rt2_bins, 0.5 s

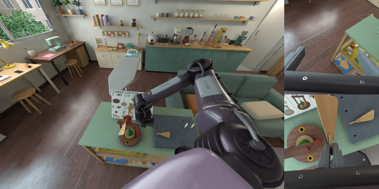R 401 -254 262, 16 -24 -96, -82 -58 0, 5. L 240 397 347, 83 -2 -56, 7 -99 13, 110. Base. Head -34 43. Camera 137 -30 873, 60 -42 -69, -56 -83 1

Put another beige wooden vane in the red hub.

0 148 145 151 128 127 201 254 128 128 128 128 128 128 0 128 128 128 128 128
